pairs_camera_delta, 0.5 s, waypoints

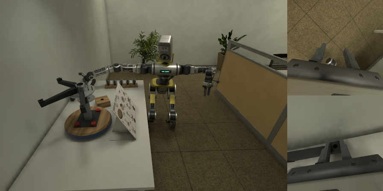R -713 -91 1695, -75 58 31, -5 -52 85, 27. L 604 -10 1489, -2 97 24, -78 13 -61, 52. Base. Camera 839, 1 -86 -51

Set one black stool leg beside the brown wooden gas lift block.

R: position x=+67 y=-60 z=-47 rotation rx=-0.5 ry=-11.9 rz=-6.6 grip=-27 | L: position x=+1 y=+0 z=+0 rotation rx=+0.0 ry=+0.0 rz=+0.1 | base forward=+0 left=+0 turn_left=+0.0
